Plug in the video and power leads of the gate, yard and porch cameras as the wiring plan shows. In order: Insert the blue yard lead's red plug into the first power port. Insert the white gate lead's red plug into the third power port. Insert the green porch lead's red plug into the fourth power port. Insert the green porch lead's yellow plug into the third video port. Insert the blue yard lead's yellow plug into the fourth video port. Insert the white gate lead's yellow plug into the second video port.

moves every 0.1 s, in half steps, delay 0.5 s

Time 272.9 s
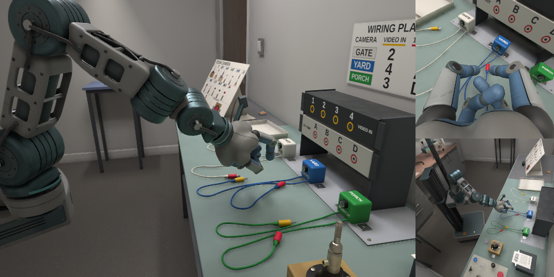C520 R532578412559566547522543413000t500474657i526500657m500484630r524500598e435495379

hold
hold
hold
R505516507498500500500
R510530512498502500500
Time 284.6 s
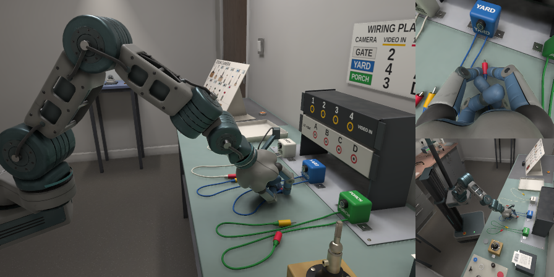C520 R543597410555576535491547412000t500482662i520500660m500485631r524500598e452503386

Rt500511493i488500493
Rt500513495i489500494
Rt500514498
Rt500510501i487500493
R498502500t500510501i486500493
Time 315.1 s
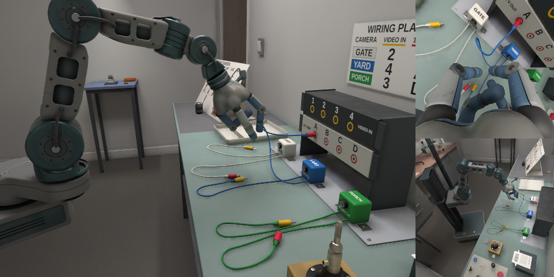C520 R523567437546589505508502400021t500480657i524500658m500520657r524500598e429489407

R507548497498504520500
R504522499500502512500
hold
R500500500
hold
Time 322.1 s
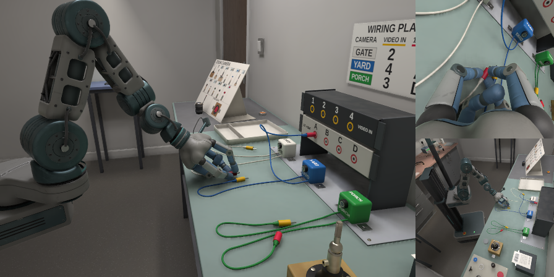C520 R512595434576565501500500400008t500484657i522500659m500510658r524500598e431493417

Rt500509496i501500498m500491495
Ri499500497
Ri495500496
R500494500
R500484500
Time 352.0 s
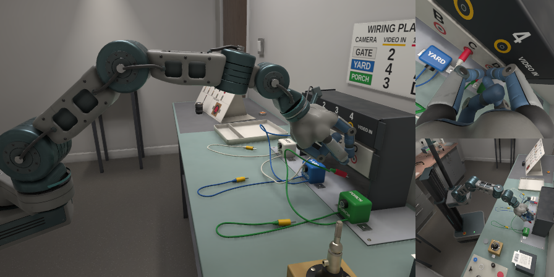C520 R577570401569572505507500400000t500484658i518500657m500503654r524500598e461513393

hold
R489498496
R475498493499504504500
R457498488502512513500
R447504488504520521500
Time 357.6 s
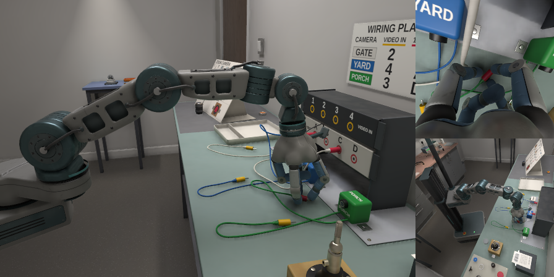C520 R554595403513599495467500406021t500480657i531500657m500519657r524500598e474526405

hold
Rt500500499i499500499m500498499
R498506498t500499498i499500498m500496498
Rt500498496i500500497m500495497
R500502500503500507500t500497497i499500497m500495497
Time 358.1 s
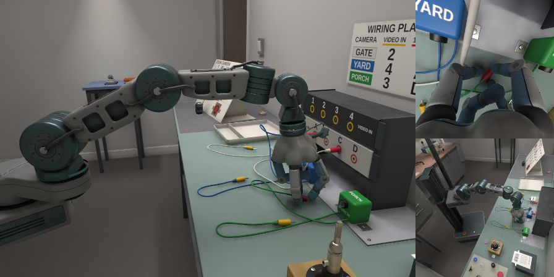C520 R554594404513599495467500406022t500480658i532500658m500521658r524500598e474526405

R498498500504500511500t500499500i500500498m500497498
R498498498502500509500t500500502i499500500m500501500
Rt500501502i500500502m500503502
hold
Rt500501501
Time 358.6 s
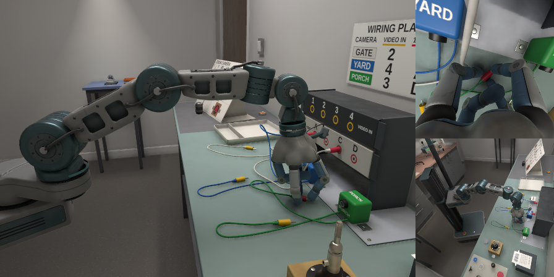C520 R554595404512599496467500406019t500479655i531500656m500517656r524500598e475527405

Ri501500502m500501501
Ri501500502
Ri501500502
Ri500500501
Ri499500500
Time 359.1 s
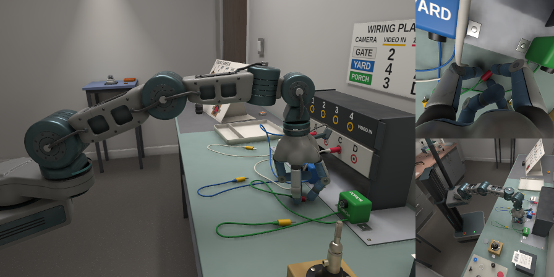C520 R554594403508600497467500406021t500479657i531500657m500519657r524500598e477531406

Ri498500498
Ri498500497
Ri500500497
hold
hold
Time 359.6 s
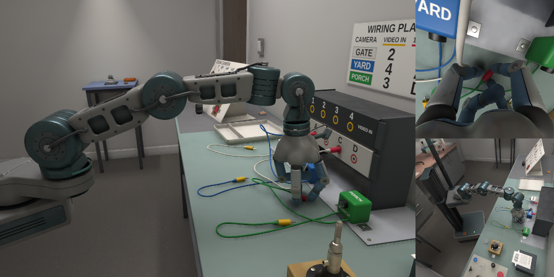C520 R554594403508600497467500406021t500480658i532500659m500520658r524500598e477530406

Ri501500501
Ri499500502
hold
hold
Ri498500501
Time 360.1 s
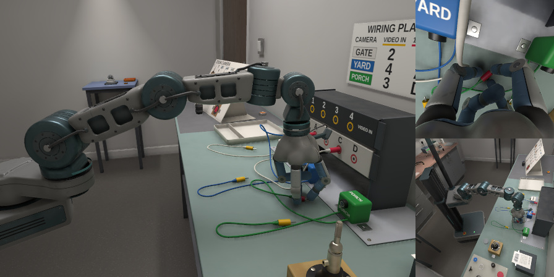C520 R554594403508600497467500406021t500480658i531500656m500520658r524500598e477530406

hold
Ri498500500
hold
Ri499500499
Ri500500498
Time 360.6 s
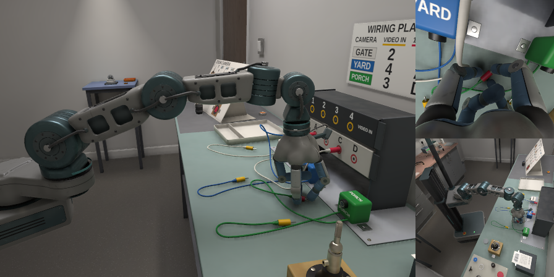C520 R554594403508600497467500406021t500480658i531500658m500520658r524500598e477530406

hold
Ri502500499
Ri502500500
Ri501500501
hold
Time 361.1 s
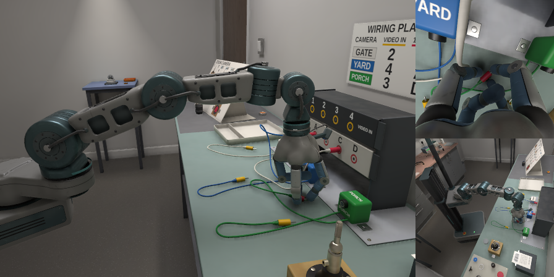C520 R554594403508600497467500406021t500480658i529500658m500520658r524500598e477530406

hold
R500494500
R500488500
R493486503500504500500
R487488504500506500500
R489492502500506502500
hold
R500500502500500500500
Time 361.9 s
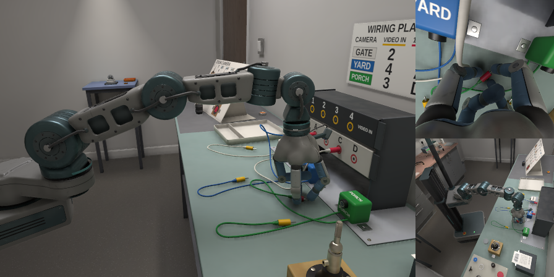C520 R554594403508600497467500406021t500480658i531500657m500520658r524500598e477530406

hold
hold
hold
R502508500504498503500
R502512498503496505500
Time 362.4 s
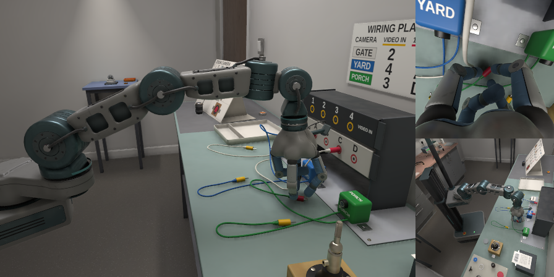C520 R552592404507600497463499407021t500480658i531500657m500520658r524500598e475528406

R505516495501498504500
R504512501
R502506500i499500500
Ri499500501
Ri498500501
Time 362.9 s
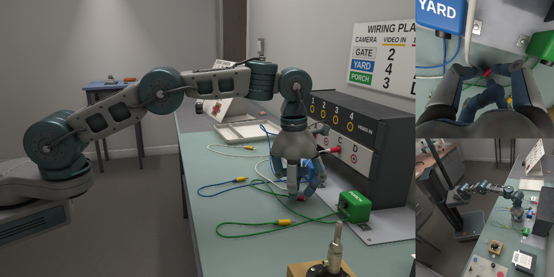C520 R552592404507600498464500407021t500480658i531500657m500520658r524500598e476528405

hold
hold
hold
Rt500508500i499500499m500493500
hold
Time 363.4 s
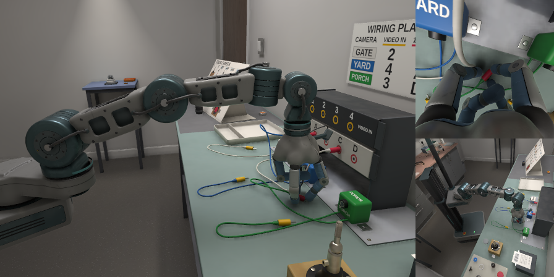C520 R553594403505600498465500406021t500480658i531500658m500520658r524500598e477532406

Ri500500498m500493500
Rt500504499m500493499
Rt500506498m500493499
Rt500507497i501500500m500493499
Rt500509497i501500502m500492499
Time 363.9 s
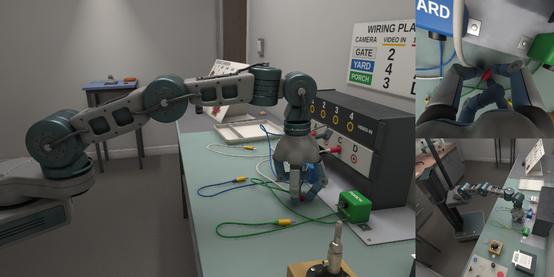C520 R553594403505600498465500406014t500484658i530500658m500517658r524500598e477532406

Rt500510495m500490497
Rt500511494i500500501m500487494
hold
hold
hold
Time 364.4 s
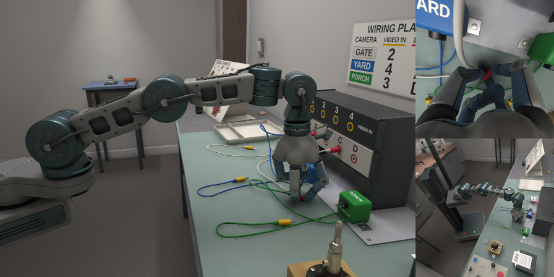C520 R553594403505600498465500406008t500487658i531500656m500514659r524500598e477532406

R500504500496500487500
R498502502491500474500e444428475
R494504501488500465500t500501499i499500500m500493496
R494504501488500465500m500492495
R493504503488500465500t500503498m500491495
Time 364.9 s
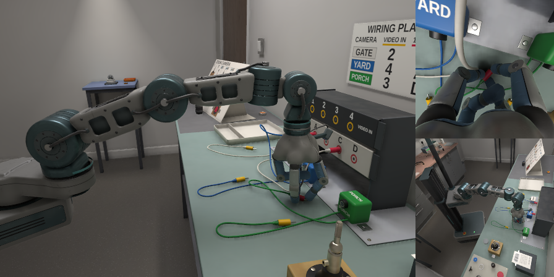C520 R553594403505600498465500406007t500488658i531500658m500514660r524500598e477532406

R495504503488500465500t500506497m500489494
R495504503488500465500t500509496m500487493
R496504501488500465500t500512495m500485492
R496504501488500467500t500514494m500484491
R496506501488500467500t500516493
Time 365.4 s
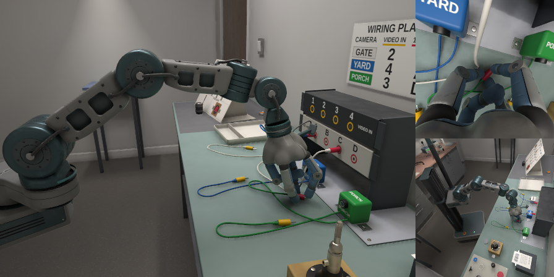C520 R552594403530595489465500406009t500485659i531500658m500513659r524500598e465518402

R498506502488500465500t500517491
R498506502490500468500t500517490m500484491
R498506500493500480500
R500504500
hold
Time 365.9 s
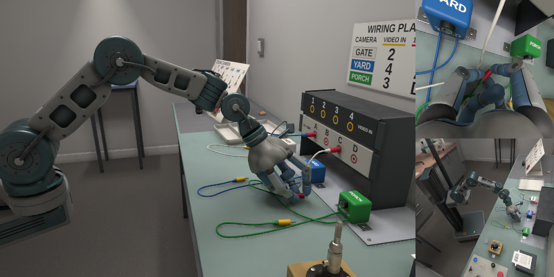C520 R552595404560577478465500406007t500487658i530500658m500513659r524500598e452511404

hold
hold
hold
Rt500497501i493500501
Rt500495502
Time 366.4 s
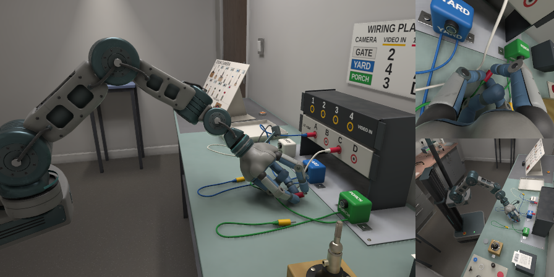C520 R551595404571566474465501406007t500490657i530500658m500516659r524500598e450512406

Rt500495502i493500501m500483491
Rt500501500i492500500m500488494
Rt500508497i490500498m500492496
Rt500514494
hold
hold
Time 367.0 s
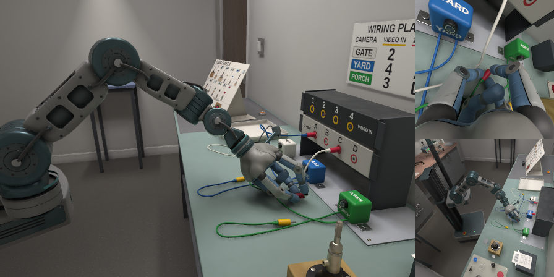C520 R551595403571566474465500406008t500483659i526500659m500510657r524500598e450512406

R500502500
hold
hold
R500494500
R500484498
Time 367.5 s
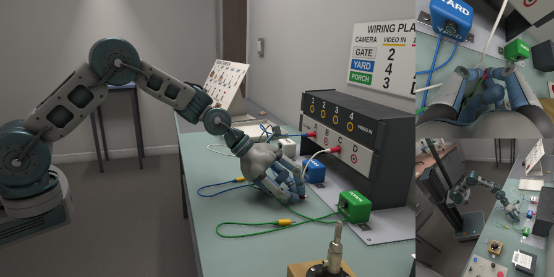C520 R551595404571566474465501406008t500485659i518500658m500512658r524500598e450512406

R502462488
R504450480
R503464482
hold
R502498500
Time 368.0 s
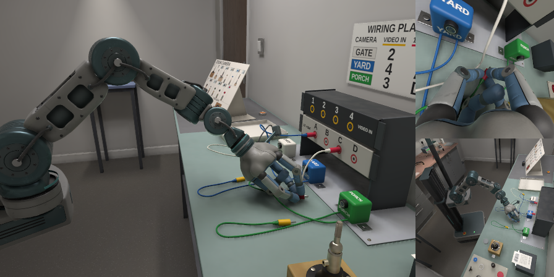C520 R551594404570566474465500406008t500486659i517500658m500512658r524500598e450511405

hold
hold
hold
hold
hold
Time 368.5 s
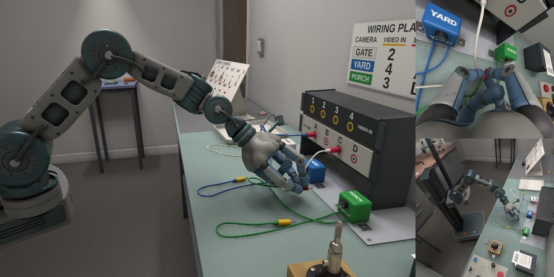C520 R552587401570566474465500406008t500486659i517500658m500512658r524500598e448508403

hold
R503480496500492502500
R507460493499482504500
R522444490501474504500
R540438491501470506500
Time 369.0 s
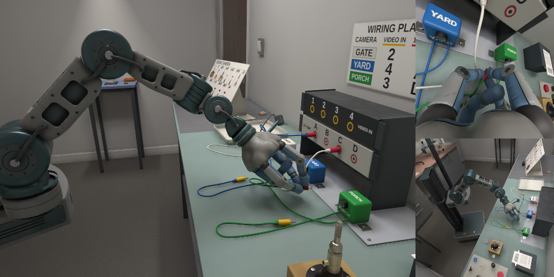C520 R552587401571566474465500406008t500486659i517500658m500512658r524500598e448508403

R558444494501468508500
R569456501501468506500e538524472
R570474505501468506500
R560486503501468506500
R546494504501476504500
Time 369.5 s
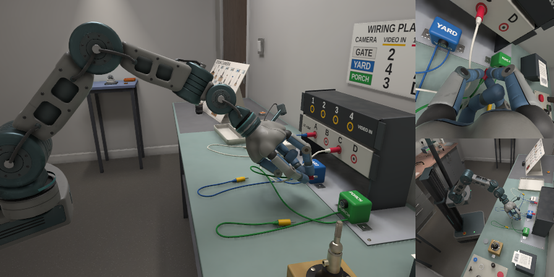C520 R557576399572568486481499402008t500486659i517500658m500512658r524500598e446504396

R530500503502484502500
R514500503
hold
R500500500
R500502500500500498500
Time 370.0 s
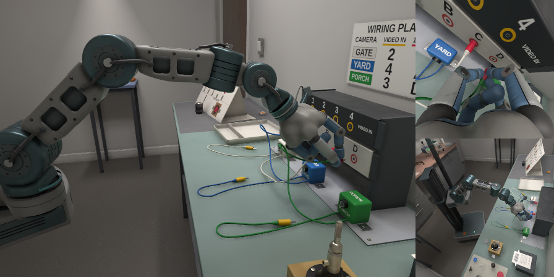C520 R572570400568573504507499400008t500486659i517500658m500512658r524500598e455510391

hold
hold
hold
hold
R506500501500498502500
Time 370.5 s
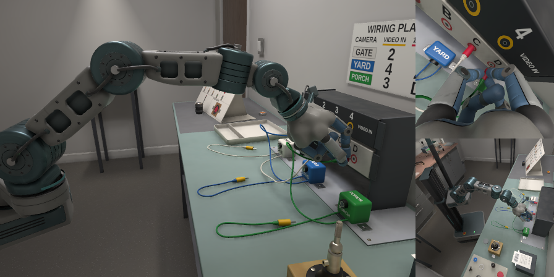C520 R575570401568573508512500401008t500486659i517500658m500512658r524500598e459513390

R512500502501498504500
R513500505
R510500502500500502500
R506500501
R504500501
Rt500504498i501500500m500490495
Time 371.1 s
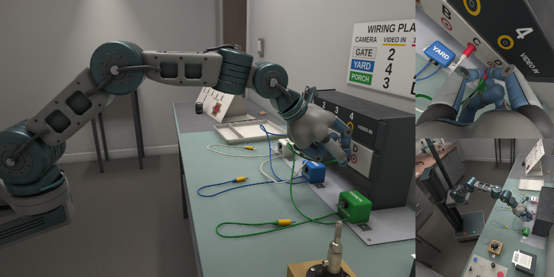C520 R575570401567573508512500401008t500486659i517500658m500512658r524500598e461515390

Rt500506496i502500499
Rt500509495i503500499m500492496
R506500501t500512494m500492497
R508500501t500514493i501500500
R510500502t500515493i499500501m500492497
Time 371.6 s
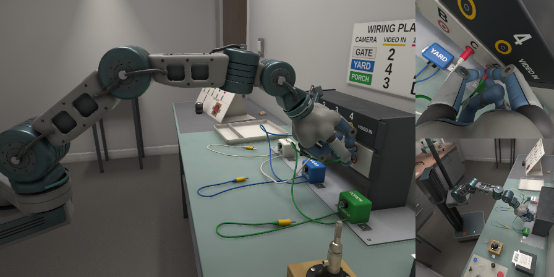C520 R577570401566575509513500401008t500486659i517500658m500512658r524500598e462516391

R512500502
hold
hold
hold
R505502505501504492500
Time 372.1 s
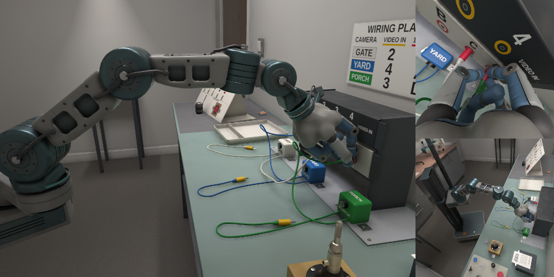C520 R578570401566575508513500401008t500488657i520500657m500515660r524500598e463516391

R502502509503510486500
R500502510501510484500
R502502511501506482500
R505502507501504484500
R505502505500502488500
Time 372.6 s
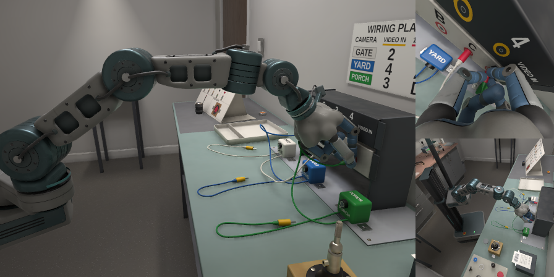C520 R578570401566574508512500401006t500494655i518500658m500518661r524500598e463516391

R505502505
hold
hold
Rt500490504i502500499m500506499
Rt500486502i502500500m500507500
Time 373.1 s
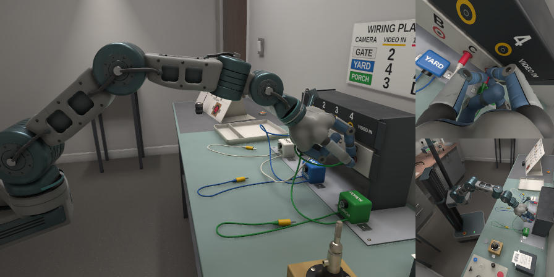C520 R578570402576565504506500400005t500495654i518500658m500519662r524500598e459514392

Rt500489499m500507500
Rt500486501i504500502m500505499
Rt500491502i507500502m500499497
Rt500494503i509500503m500495497
Rt500500501i511500504m500494497
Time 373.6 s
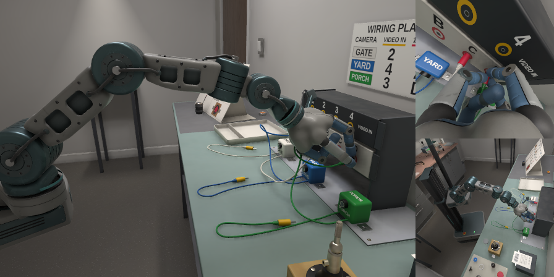C520 R579570403577563504506500400010t500492655i518500657m500521661r524500598e458514392

Rt500501501i513500505
Ri513500505m500498499
Ri513500505
Ri514500505
hold
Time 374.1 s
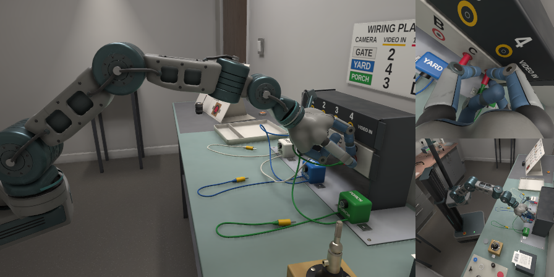C520 R579570403577563504506500400029t500476657i518500656m500524659r524500598e458514392

R504498501i514500505
R500496500
R494494497500498498500i515500505
R488496490502488490500
R480502486503480486500i511500503
R480506486502486490500i504500501
R485506495t500501499i493500497
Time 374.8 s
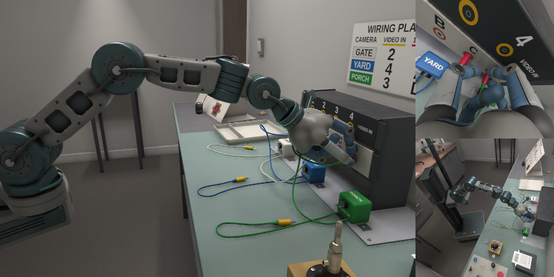C520 R578570403577563504506500400025t500477658i520500658m500521657r524500598e458514392

R491504502t500502499i490500496
Ri491500497
Rt500502500
hold
R500502500500500498500
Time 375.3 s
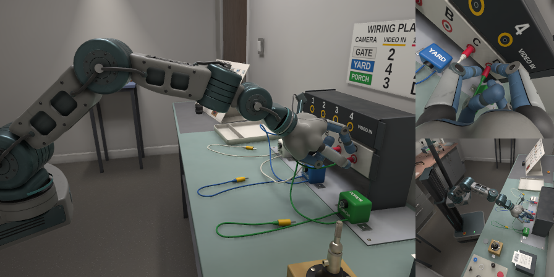C520 R574571401581557513516500401024t500477658i529500661m500521657r524500598e453512386

R500506498501500494500i499500500
R500510498502500490500
R500508498
hold
hold
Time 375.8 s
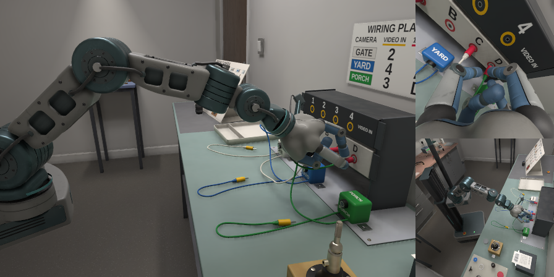C520 R574571401581557513516500401022t500480658i521500658m500521657r524500598e453512385

Rt500510500i504500500m500493500
hold
Rm500493500
Rm500493500
Rt500503499
R500500500t500504499m500495500
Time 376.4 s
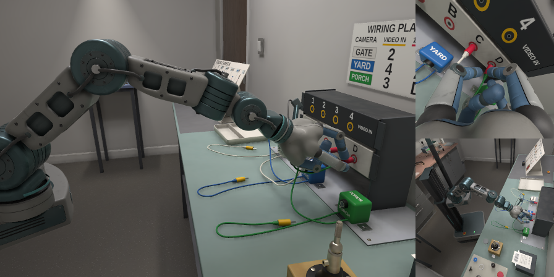C520 R574572400583554513516500401022t500480658i520500658m500521657r524500598e452512385

Rt500505498m500493498
Rt500506498m500491497
Rt500506497m500490495
Rt500507496m500488494
hold
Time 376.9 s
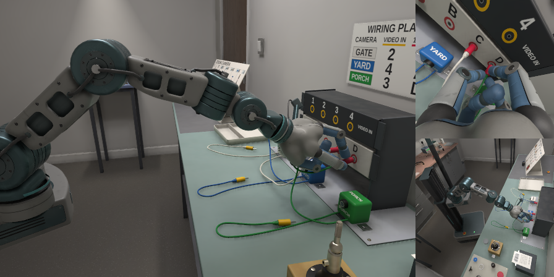C520 R574572400583554513516500401004t500489658i524500658m500512658r524500598e452512385

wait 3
R500500502
hold
R502500502
hold
hold
R503492505498498510500
R507484507497498518500
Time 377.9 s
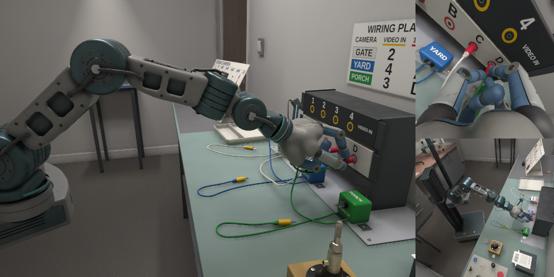C520 R574572400583554513515500401002t500490658i524500658m500511659r524500598e452512385

R513488508497500514500
R517496507e515516507
R524500504t500501500m500499499
R524500504t500502499m500498498
R521502506m500498497
Rt500503498m500495496
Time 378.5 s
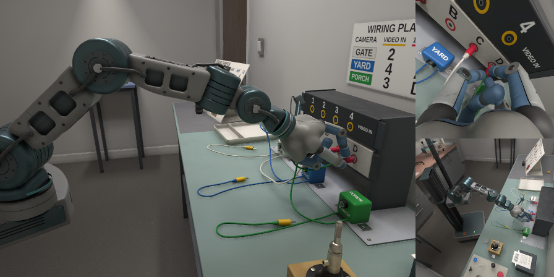C520 R574571401579560513516500401002t500490658i524500658m500511659r524500598e454512386

Rt500503499m500493496
Rm500490497
hold
hold
R517502505
